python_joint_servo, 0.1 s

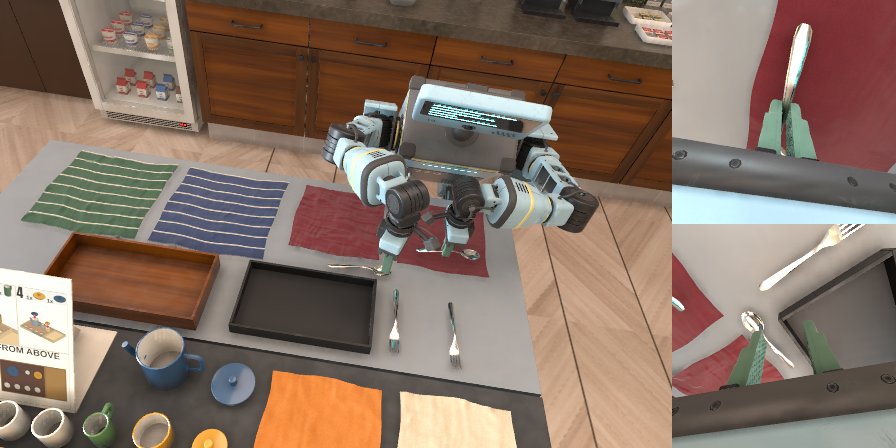R joints 159 19 -101 56 -68 103 -33, 658 -175 145, 0 0 -100, 94 -34 0, 41. L joints 144 11 -83 91 102 -99 -6, 509 -11 52, 0 0 -100, -100 -4 0, 7. Torso joints 160. Base. Camera 1378 -289 1010, -69 -3 -73, -13 99 9
right.servo_j([2.770, 0.336, -1.759, 0.986, -1.179, 1.791, -0.573])
right.gripper.move(0.041)
left.servo_j([2.510, 0.186, -1.448, 1.587, 1.787, -1.730, -0.105])
left.gripper.move(0.007)
torso.move(0.160)
base.move(0.000, 0.000, 0.000)

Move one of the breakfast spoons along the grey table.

left.servo_j([2.509, 0.177, -1.434, 1.667, 1.803, -1.727, -0.021])
left.gripper.move(0.005)
